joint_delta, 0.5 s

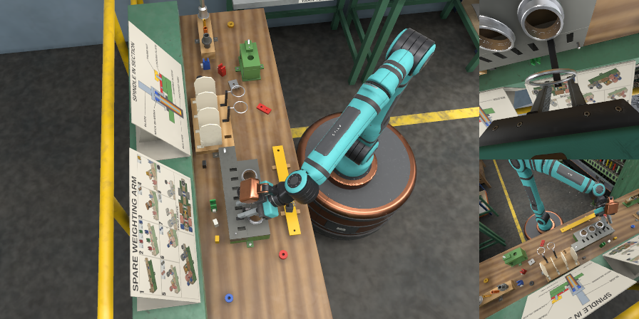R joints -17 -6 115 -58 40 78, 725 76 964, 74 -34 -58, 41 91 0, 32. Camera 975 458 2227, -24 -38 -89, -85 53 0

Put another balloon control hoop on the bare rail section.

R523453486566517405500
